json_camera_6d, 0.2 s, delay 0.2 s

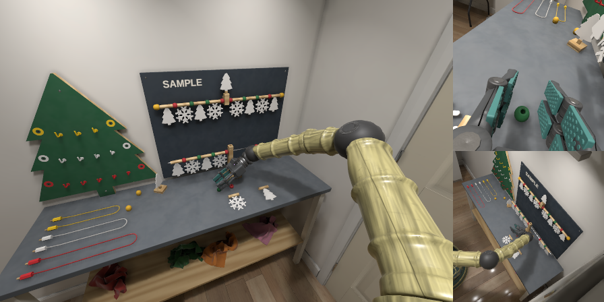R -37 162 902, -76 64 -5, -43 -45 78, 40. Base. Head -6 30. Camera 654, 0 -86 -50
{"arm": {"position": [-0.037, 0.162, 0.902], "rotation": [-0.481, -0.621, -0.618, -0.429, -0.448, 0.784], "gripper": 0.040}, "base": [0.000, 0.000, 0.000], "head": [-0.104, 0.526]}

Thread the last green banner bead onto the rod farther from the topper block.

{"arm": {"position": [-0.039, 0.167, 0.907], "rotation": [-0.481, -0.621, -0.619, -0.427, -0.451, 0.784], "gripper": 0.040}, "base": [0.000, 0.000, 0.000], "head": [-0.106, 0.526]}
